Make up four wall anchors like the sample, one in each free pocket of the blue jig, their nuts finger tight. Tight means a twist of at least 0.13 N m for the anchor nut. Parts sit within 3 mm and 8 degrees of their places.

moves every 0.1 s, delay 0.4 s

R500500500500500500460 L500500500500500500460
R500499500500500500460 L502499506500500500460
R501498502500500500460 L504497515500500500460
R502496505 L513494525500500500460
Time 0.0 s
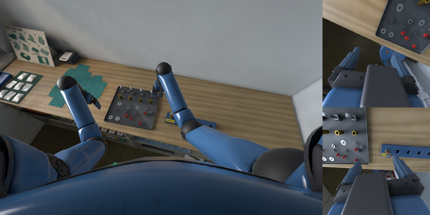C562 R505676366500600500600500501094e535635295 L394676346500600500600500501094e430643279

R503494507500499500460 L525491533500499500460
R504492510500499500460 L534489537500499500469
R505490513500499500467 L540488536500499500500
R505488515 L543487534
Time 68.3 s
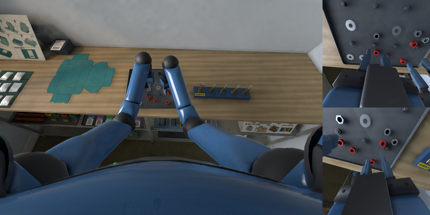C562 R513673366500600500587500550032e539637294 L481673374500600500599500488032e461633299

hold
L500500500
hold
hold
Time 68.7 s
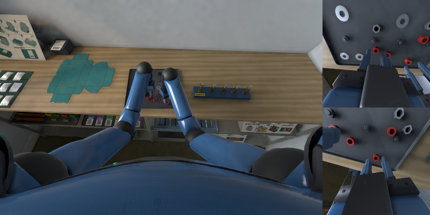C562 R512678359500600500587500550032e540640287 L481678369500600500599500487032e460636294

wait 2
R499500500 L499500500
hold
L499500500
hold
L500499500
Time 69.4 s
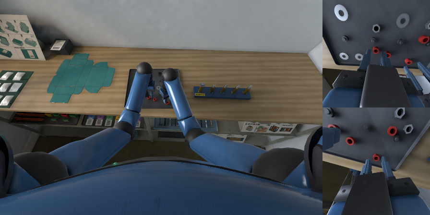C562 R512679359500600500587500550032e540641287 L481679369500600500599500487032e460637294

R500501500 L500500500
R501507500 L500507500
R501514500 L500514500
R500517500 L500517500
R500516500 L500516500
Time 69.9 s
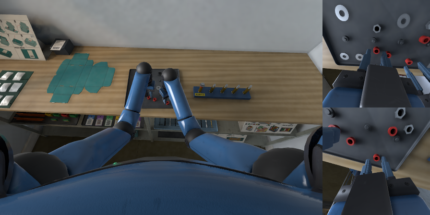C562 R512679359500600500587500550032e540641287 L481679369500600500599500487032e460637294

R500509500 L500509500
hold
hold
R500499499500500500468 L500500499500500500468
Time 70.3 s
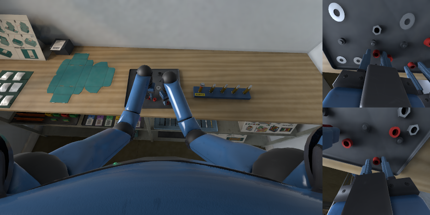C562 R512686359500600500587500550032e541641286 L481685369500600500599500487032e460637293

hold
R500500500
hold
hold
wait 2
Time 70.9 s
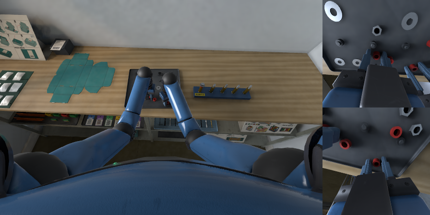C562 R512686359500600500587500550032e541641286 L481686369500600500599500487032e460637293

hold
R500492500 L500495500
R501483501 L501488500
R504472507 L502479501
R508464515 L503471503
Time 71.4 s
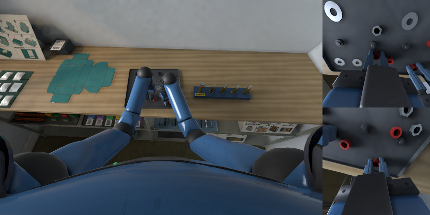C562 R512686359500600500587500550020e541641286 L481686369500600500599500487018e460637293

R514466527 L509467510
R519472538 L515467517
R522475542 L519470522
R523475541 L521471524
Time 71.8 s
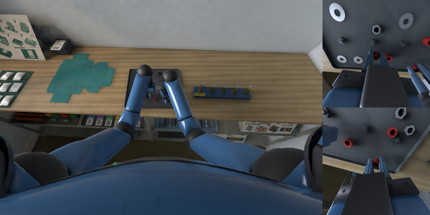C562 R514677361500600500586500550020e540639291 L481679370500600500599500487018e461636295

R523475540 L521471524
R522475540 L520471523
R521475539 L519473520
R519477536 L517477517
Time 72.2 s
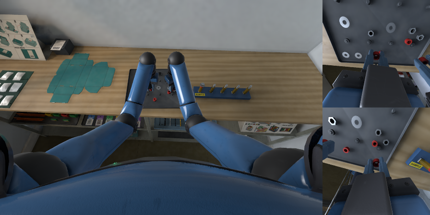C562 R522664378500600499587500550020e541628306 L488666377500600500599500487018e466627305

R514483526 L512484513
R509490516 L507490508
R504495507
L500498500
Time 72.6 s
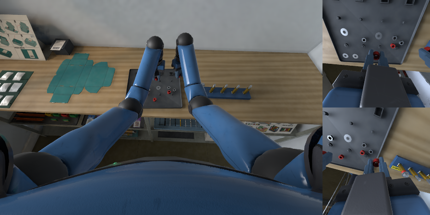C562 R532654395500600500587500550020e544614321 L497654387500600500599500487018e472614315

hold
hold
B500500499
B501495491
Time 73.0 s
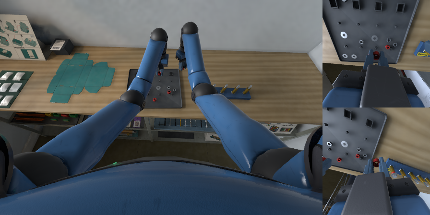C562 R535650401500600500587500550020e545609324 L499650390500600500599500488018e473611317

B502486476
B502476460
B502469447
B502464438
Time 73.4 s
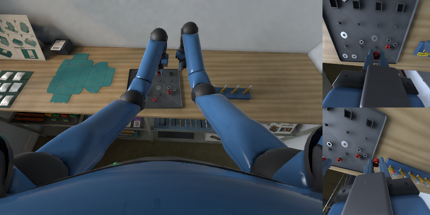C562 R535650401500600500587500550020e547609324 L499650390500600500599500488018e474611318

B502462434
B502463437
B502468445
B502476456
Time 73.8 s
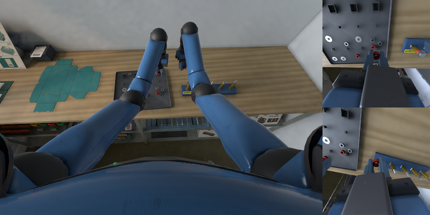C562 R535650401501600500587499550020e550609323 L499650390500600500599500487018e478611318

B502485470
B501494487
hold
hold
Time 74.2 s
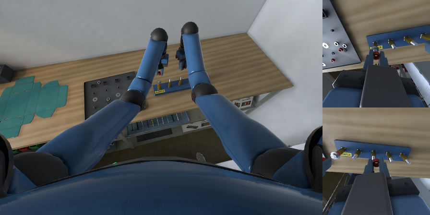C562 R535650401500600500587500550020e546609324 L499650390499600500599501487018e474611318

hold
hold
hold
hold
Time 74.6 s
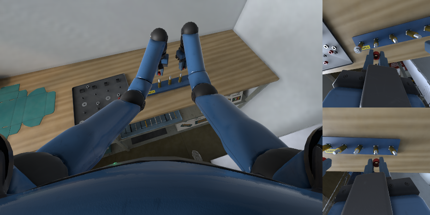C562 R535650401500600500587500550020e545609324 L499650390500600500599500488018e473611317

hold
hold
R499501499 L500501499
R501503499 L501503499
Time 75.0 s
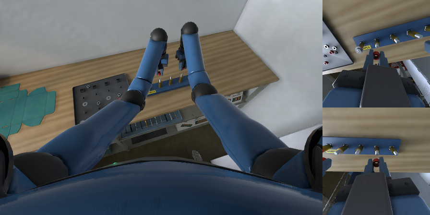C562 R535650401500600500587500550020e545609324 L499650390500600500599500487018e472611317

R503505499 L502505499
R503505500 L502505499
hold
hold
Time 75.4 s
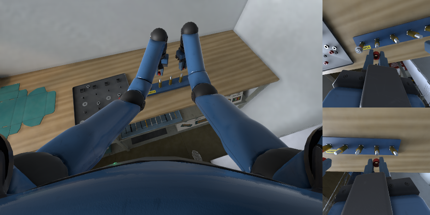C562 R535650401500600500587500550020e545609324 L500650390500600500599500488018e473611317

R499499499
hold
hold
hold
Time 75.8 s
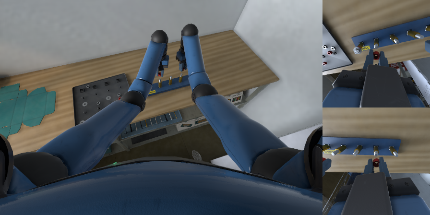C562 R536652401500600500587500550020e545610324 L500652390500600500599500488018e473612317

hold
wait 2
R501499500 L501500500
hold
L501499500
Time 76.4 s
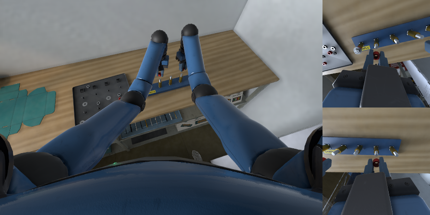C562 R536652401500600500587500550020e545610324 L500652390500600500599500487018e473612317

R500500499
hold
R500501500 L500501499
R500507500 L500507499
R500514500 L500515500
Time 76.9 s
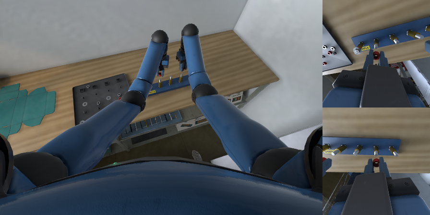C562 R536652401500600500587500550020e545610324 L500652390500600500599500487018e473612317

R500520500 L500520500
R500523500 L500522500
R500520500 L500520500
R500516500 L500516500
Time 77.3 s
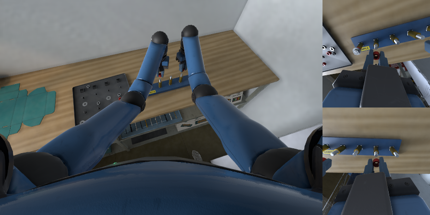C562 R536655401500600500587500550020e546610323 L500655390500600500599500487018e473612317

R500515500 L500515499
R500515500 L500515499
R500509499 L500509500
hold
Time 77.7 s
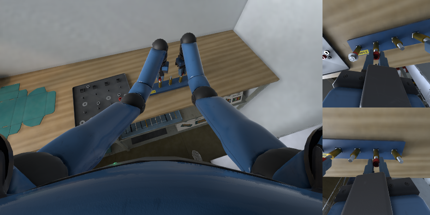C562 R536664401500600500587500550020e546612322 L500664390500600500599500487018e473614315

R500500499
L500500499
R500500500500500500513 L500500499500500500515
hold
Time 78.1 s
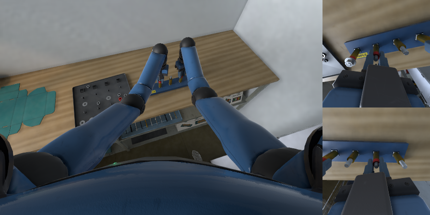C562 R536668401500600500587500550020e546612322 L500668390500600500599500487018e473614315

hold
hold
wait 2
L500498500
R500493500 L500494500
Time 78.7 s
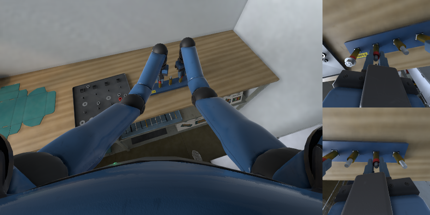C562 R536668401500600500587500550025e546612322 L500668390500600500599500487028e473615315

R500485499 L500489500
R499474498500497500500 L500479499500501500500
R497467496500493500500 L500471498500503500500
R494476493500487500500 L500475496500509500500
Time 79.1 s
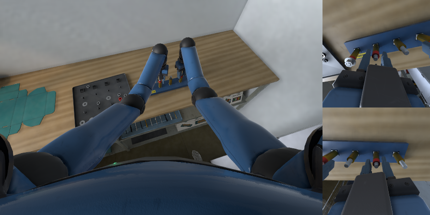C562 R536668401500600500587500550033e546612322 L500668390500600500599500487033e473614315

R491491490499480500500 L500484492500516500500
R490498489499477500500 L500493490500520500500
R490499489500477500500 L500498490500520500500
R491500488500477500500 L501500491500520500500
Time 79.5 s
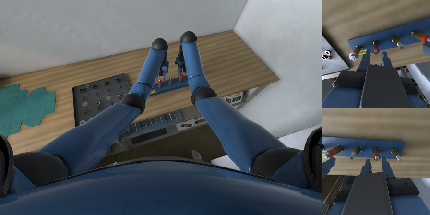C562 R535657400500600501582499557033e545613322 L500658389500600500599500484033e473614315

R491501488500477500500 L501500491499520500500
R491500489500478500500 L500500491499519500500
R492500490499480500500 L500500493500516500500
R494499493499486500500 L500500495500511500500
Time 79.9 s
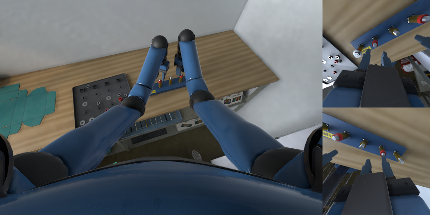C562 R531656395500600500558500581033e543617318 L500656385500600501590500456033e473618312

R496500496500492500500 L500500496500507501500
R498500498500496500500
hold
hold
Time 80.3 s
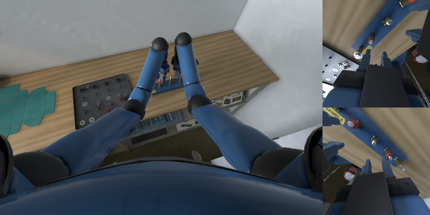C562 R527656391500600500530500595033e542619316 L500656382500600500575500433033e472620311

hold
B500501503
B500504514
B499509529
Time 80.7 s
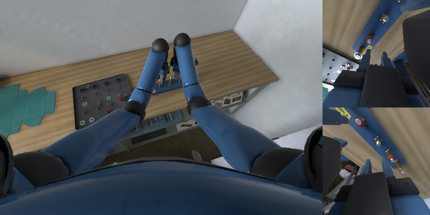C562 R526656390500600500525500597033e541620315 L500656381499600500572500430033e472620310

L497499500500500499500 B498514543
B498518554
B498521563
B497523568
B497523569
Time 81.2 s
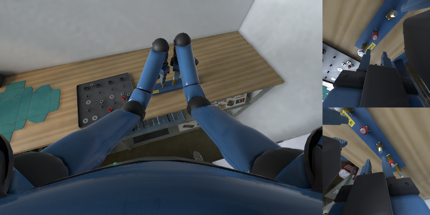C562 R526656390500600500525500597033e540620315 L500656381499600500572501430033e471620310

B497522568
B497520563
B498517554
B499513542
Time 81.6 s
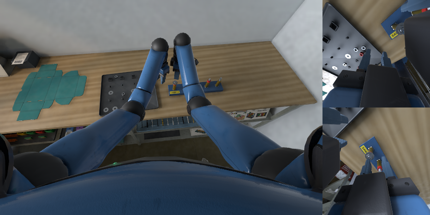C562 R527656390500600500525500597033e538620316 L500656381500600500572500430033e469620309

B499509528
L503500500 B499504513
hold
hold
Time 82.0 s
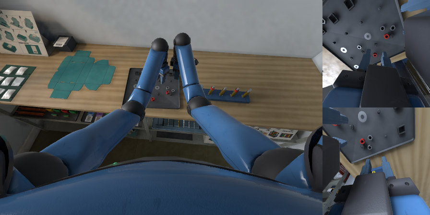C562 R527656390501600500525500597033e541620316 L501656381500600500572500430033e472620310

hold
hold
hold
hold
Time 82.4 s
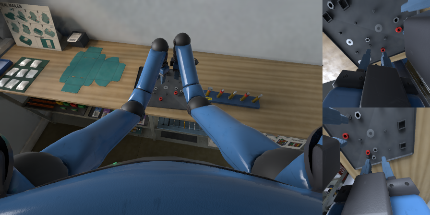C562 R526656390500600500525500597033e542620315 L500656381500600500572500430033e472620310

hold
hold
R501505497500500500494 L501505496
R500513493 L500513491
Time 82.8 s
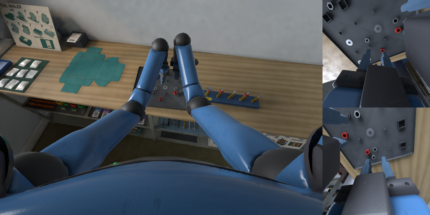C562 R527656390500600500525500597033e542620315 L501656381500600500572500430033e473620310

R499524487 L499524484
R499533483 L499533478
R500537481 L500537475
R501535481 L501536477
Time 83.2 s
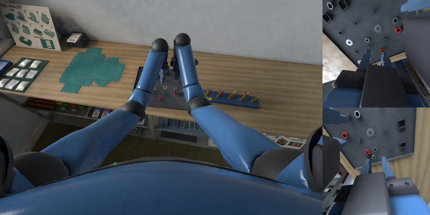C562 R526658389500600500525500597033e541621314 L500657380500600500572500430033e472622308

R501527486 L500527482
R500516492 L500516489
R499507496 L500508495
hold
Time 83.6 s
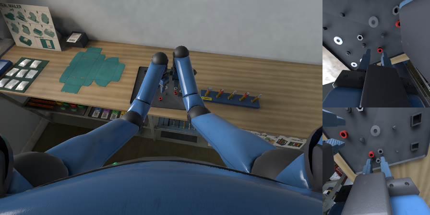C562 R526672382500600500525500597027e543630305 L500672371500600500572500430033e470632298

R500500500
hold
hold
hold
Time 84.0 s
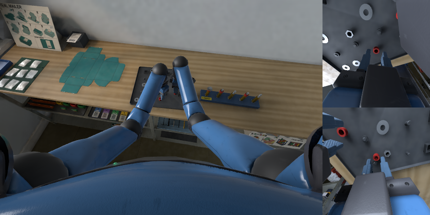C562 R526678379500600500525500597027e543632302 L500678367500600500572500430033e469634295

hold
hold
R499499500 L499499500
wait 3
R500504500 L500504500
R500508500 L500508500
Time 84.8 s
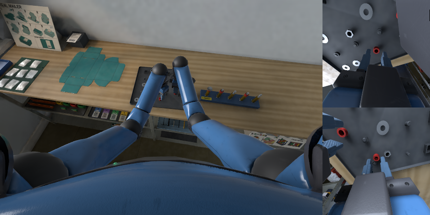C562 R526678379500600500525500597027e543632302 L500678367500600500572500430033e469634295

R500511500 L500513500
R500513500 L500516500
R500512500 L500514499
R500508500 L500509499
R500504499 L500504500
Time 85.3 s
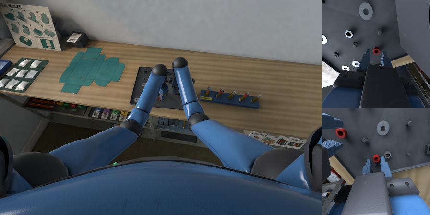C562 R526681379500600500525500597027e543632302 L500681367500600500572500430033e468634295

L500501500
hold
R500499500500500500473 L500499500500500500466
hold
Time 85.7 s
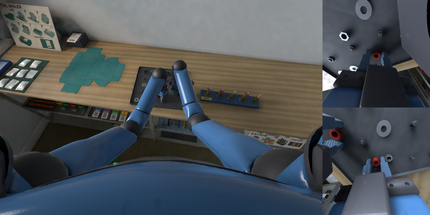C562 R526685379500600500525500597027e543633301 L500686367500600500572500430033e468635294

hold
hold
hold
hold
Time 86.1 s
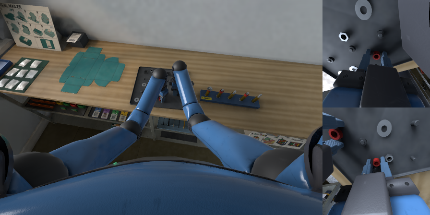C562 R526685379500600500525500597027e543633301 L500686367500600500572500430026e468635294

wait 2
R500494500 L500495499
R500486500 L500487500
R501474503 L501476502500499500500
R504465507500502500500 L501466506
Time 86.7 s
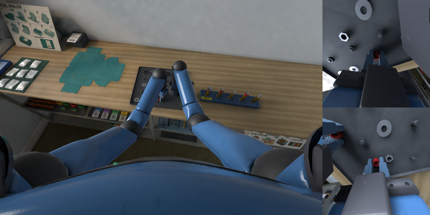C562 R526685379500600500525500597020e543633301 L500686367500600500572500430018e468635294

R510462515500504500500 L502462515500498500500
R515464523500506500500 L503462524500497500500
R517465528500508500500 L504464529499496500500
R518466529500508500500 L504465530500496500500
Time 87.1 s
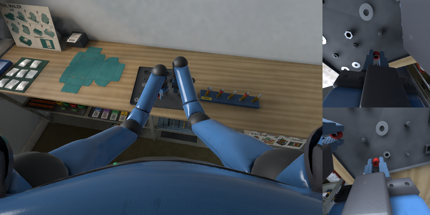C562 R527675381500600500526500597020e543631304 L500676368500600500572500431018e469633296

R517467527500507500500 L504467528500496500500
R515470523500506500500 L504470524500497500500
R511478516500505500500 L503478517501498500500
R507487510 L501487510
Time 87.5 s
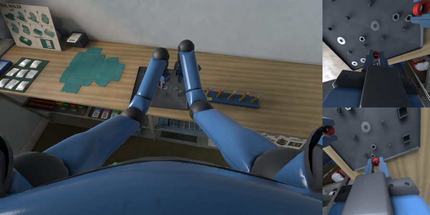C562 R534659392500600500536500593020e545620315 L502660380500600500576500435018e473622308

R503494505501501500500 L500494504
L500498501
hold
hold
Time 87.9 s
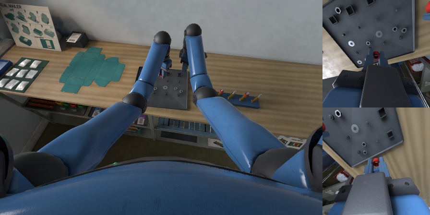C562 R539650400500600499543501590020e547611323 L503651388500600500578500438018e475612316

hold
B501496492
B501488479
B502479464
B502472451
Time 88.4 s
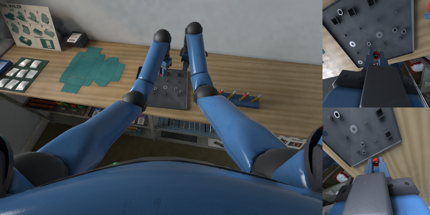C562 R539649400500600500543500590020e547611323 L503650388500600500578500438018e475612316

B503467441
B503463434
B502461431
B502461431
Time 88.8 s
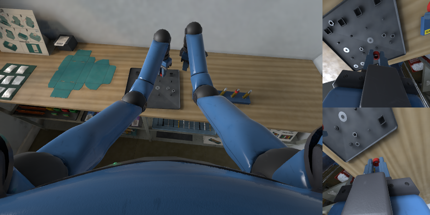C562 R540649400501600500543500590020e549611323 L504650388501600500578500438018e476612316

B502464435
B502468442
B502473452
B502481464
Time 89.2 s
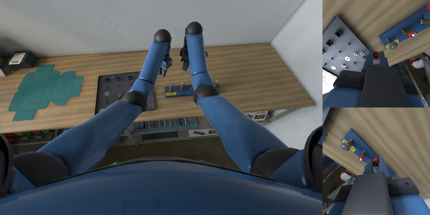C562 R539649400500600500543500590020e547611323 L503650388500600500578500438018e475612316

B501489479
hold
hold
hold
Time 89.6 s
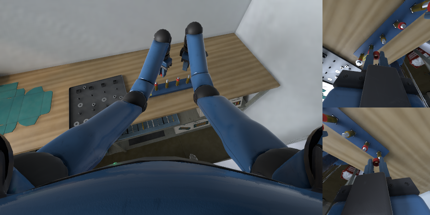C562 R539649400499600500543500590020e544611324 L503650388499600500578501438018e471612316

hold
hold
hold
hold
